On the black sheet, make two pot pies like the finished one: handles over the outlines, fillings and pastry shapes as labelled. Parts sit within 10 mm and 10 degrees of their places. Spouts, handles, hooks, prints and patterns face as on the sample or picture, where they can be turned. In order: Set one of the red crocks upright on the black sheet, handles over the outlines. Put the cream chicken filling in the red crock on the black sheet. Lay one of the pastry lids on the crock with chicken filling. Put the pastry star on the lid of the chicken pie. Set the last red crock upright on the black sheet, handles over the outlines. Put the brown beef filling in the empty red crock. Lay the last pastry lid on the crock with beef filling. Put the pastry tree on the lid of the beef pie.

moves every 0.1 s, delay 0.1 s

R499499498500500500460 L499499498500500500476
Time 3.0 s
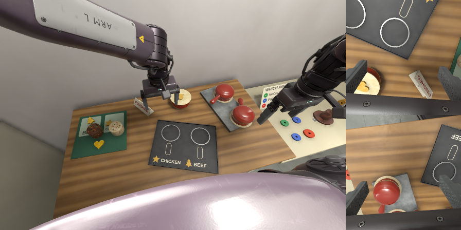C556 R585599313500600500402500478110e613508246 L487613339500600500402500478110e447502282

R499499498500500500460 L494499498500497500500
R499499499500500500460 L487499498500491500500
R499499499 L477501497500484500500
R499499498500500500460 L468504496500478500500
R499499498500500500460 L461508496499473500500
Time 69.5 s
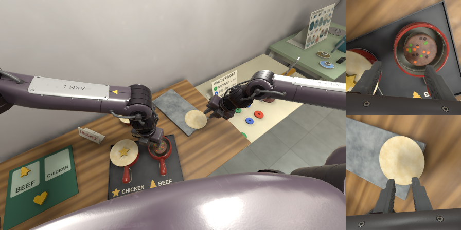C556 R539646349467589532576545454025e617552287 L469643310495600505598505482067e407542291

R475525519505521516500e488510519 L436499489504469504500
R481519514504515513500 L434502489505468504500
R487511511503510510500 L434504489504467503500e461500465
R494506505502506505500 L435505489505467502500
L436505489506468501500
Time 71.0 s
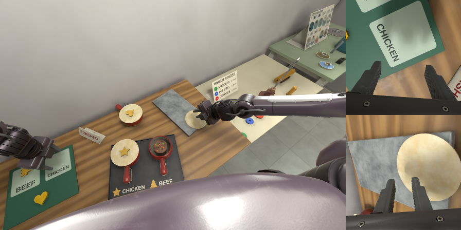C556 R531655357460578547551562440025e613557294 L364652294488599505488494599067e368551224

L439510489502468494500
L440511489501469494500
L445510490500471495500
L451510491499473495500
R501499499500500501500 L462507493499479496500
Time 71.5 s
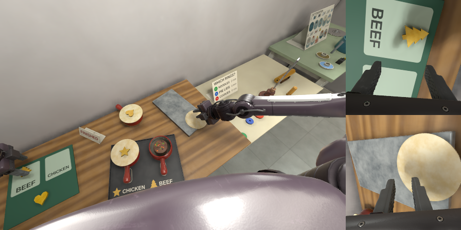C556 R531655357460578547551562440025e614557294 L333659288498600501436498577067e368553232

L474504495499486498500
R502500499 L487501497500493500500
hold
hold
R501499499
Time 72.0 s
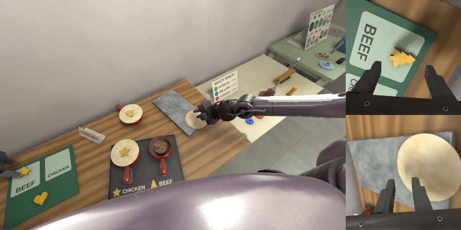C556 R531655357459578547550562440025e614557293 L325660287500600501426500568067e369555237

hold
hold
L502499500
R502500500 L503499500
L503498500
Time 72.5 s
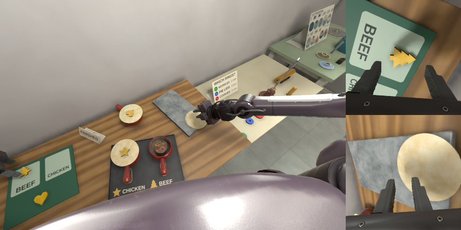C556 R531655357459578547551562440025e614557293 L325660288500600500426500568067e369555237

hold
hold
R501504499
R501509499
R502514499
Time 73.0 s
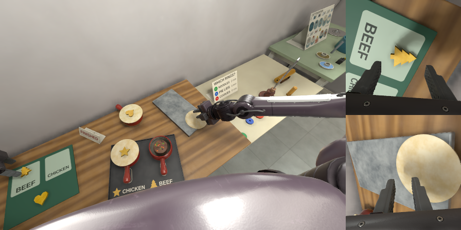C556 R531657357459578547551562440025e613557294 L326660288500600500426500568067e369555237

R502516500
R501515499
R502512498501500499500e497510502
R502508496 Le500498505
R503504494500500500500
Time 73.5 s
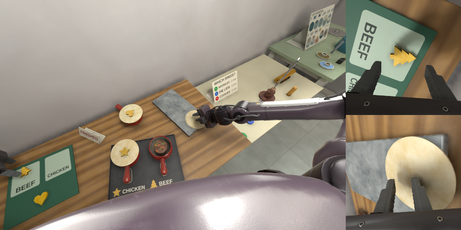C556 R531664357460578548551563441024e612561295 L326660288500600500426500568067e369554237

R504502493
R505498493
R507494492502500502500
R510489490505500504500
R517489482508500507500
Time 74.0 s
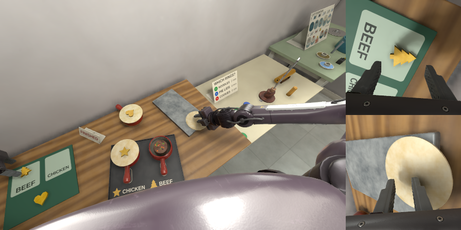C556 R534662353458575550549566443025e616560290 L326660288500600500426500568067e369554237

R522491476511499510500
R525495475513500511500
R524500477513500511500
R519506482510500509500e503508490
R513512488506500506500
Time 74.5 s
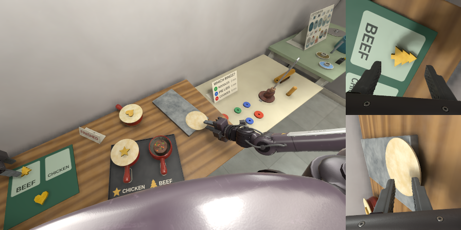C556 R545660342446555564536584459025e622561277 L325660288500600501426500568067e369554238

R507516493503500503500
R502516497
R501514499
R500510499
hold
